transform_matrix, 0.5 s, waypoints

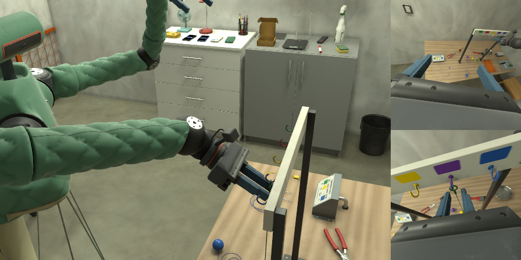R 651 -656 1275, 70 -51 -50, -59 -81 -1, 25. L 699 65 1517, 48 -73 -48, -83 -55 1, 110. Camera 359 -1274 1817, 20 84 -50, 97 -25 -4
right matrix: 0.403 -0.591 0.698 0.651 -0.301 -0.806 -0.509 -0.656 0.864 -0.005 -0.503 1.275; gripper: 0.025
left matrix: 0.270 -0.835 0.480 0.699 -0.399 -0.550 -0.733 0.065 0.876 0.007 -0.482 1.517; gripper: 0.110

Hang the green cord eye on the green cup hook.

right matrix: 0.398 -0.591 0.702 0.652 -0.296 -0.807 -0.511 -0.657 0.868 -0.004 -0.496 1.275; gripper: 0.000
left matrix: 0.269 -0.835 0.480 0.698 -0.398 -0.550 -0.734 0.066 0.877 0.006 -0.480 1.517
